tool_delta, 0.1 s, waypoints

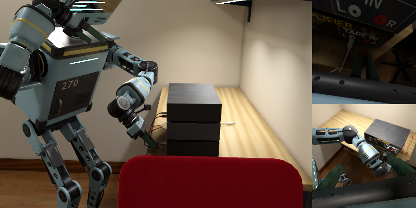R -236 104 1100, 66 63 40, 60 -12 -79, 110. L -16 517 1027, 65 75 -11, -8 -8 -99, 11. Base. Camera 551, 0 32 95, 100 1 0

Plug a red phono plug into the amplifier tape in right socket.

R500500500500500500500 L510501511500499501490 B500500500
